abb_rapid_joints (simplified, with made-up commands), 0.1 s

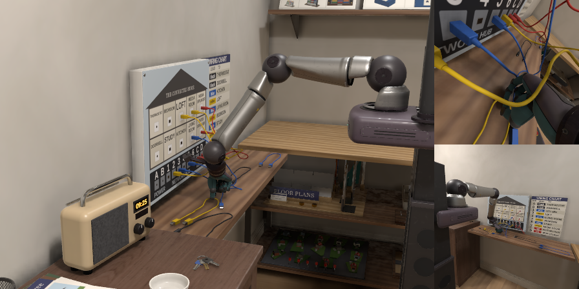R joints 8 90 32 65 90 -65 -31, 613 -10 4, 6 1 -100, 8 -100 -1, 0, tips 18 38 107, 21 51 108, 7 45 63, -10 43 56, -22 42 51. Torso joints 866. Base. Camera 57 1600 624, 31 -92 -24, -95 -32 1
MoveAbsJ [7.7,89.8,31.7,65.3,90.3,-65.3,-30.5], v10, fine, tool0;
g_MoveTo 0.0;
Set_thumb [18.1,37.7,106.5];
Set_index [20.7,50.6,107.9];
Set_middle [6.7,44.7,62.7];
Set_ring [-10.1,42.6,55.7];
Set_little [-22.0,42.0,51.2];
Set_torso [865.5];
Set_base [0.0,0.0,0.0];

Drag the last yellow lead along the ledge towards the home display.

MoveAbsJ [7.5,90.3,31.5,64.5,90.4,-65.6,-31.3], v40, fine, tool0;
Set_thumb [18.4,45.1,102.2];
Set_index [20.3,43.8,103.4];
Set_middle [6.7,44.8,62.7];
Set_ring [-10.7,42.2,56.2];
Set_little [-21.6,42.0,51.2];
Set_base [0.1,-0.1,0.0];
